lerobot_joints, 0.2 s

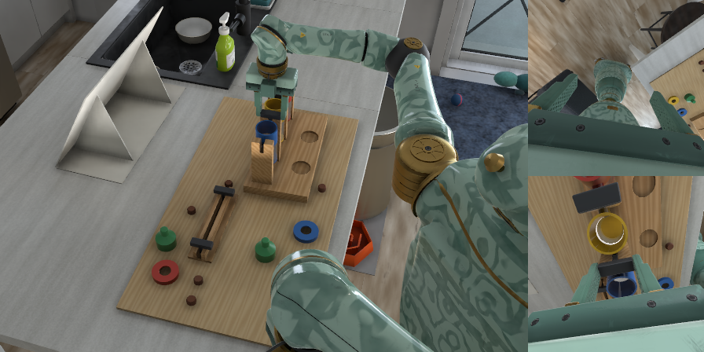R joints 91 123 -81 96 -127 117 -119, 152 -676 1095, 0 -1 -100, -80 60 0, 49. L joints 135 15 -101 81 -92 119 -156, 435 49 1298, 0 0 -100, 0 -100 0, 110. Torso joints 379. Base. Camera 599 312 1983, -28 -64 -71, -92 40 0
{"right_j1.pos": 90.6, "right_j2.pos": 122.7, "right_j3.pos": -80.6, "right_j4.pos": 95.7, "right_j5.pos": -126.6, "right_j6.pos": 117.0, "right_j7.pos": -119.3, "right_grip.pos": 44, "left_j1.pos": 135.4, "left_j2.pos": 15.1, "left_j3.pos": -101.0, "left_j4.pos": 81.0, "left_j5.pos": -92.4, "left_j6.pos": 119.3, "left_j7.pos": -156.0, "left_grip.pos": 100, "t1.pos": 379.2, "forward.pos": 0.0, "left.pos": 0.0, "turn_left.pos": 0.0}

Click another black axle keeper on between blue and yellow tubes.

{"right_j1.pos": 90.8, "right_j2.pos": 122.6, "right_j3.pos": -81.1, "right_j4.pos": 95.6, "right_j5.pos": -126.5, "right_j6.pos": 116.6, "right_j7.pos": -119.1, "right_grip.pos": 33, "left_j1.pos": 135.3, "left_j2.pos": 15.1, "left_j3.pos": -101.0, "left_j4.pos": 81.1, "left_j5.pos": -92.4, "left_j6.pos": 119.2, "left_j7.pos": -156.0, "left_grip.pos": 100, "t1.pos": 379.3, "forward.pos": 0.2, "left.pos": 0.0, "turn_left.pos": 0.0}
